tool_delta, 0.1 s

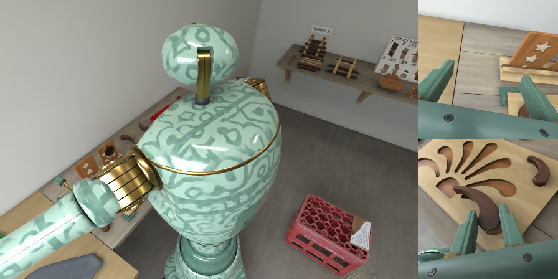R -172 817 677, -75 61 -26, -33 0 95, 29. L -483 736 450, -64 57 51, 63 1 78, 90. Base. Camera 1667, 2 71 71, 100 -3 0

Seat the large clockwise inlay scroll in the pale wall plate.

R495503501500500500490 L500500500 B500500500
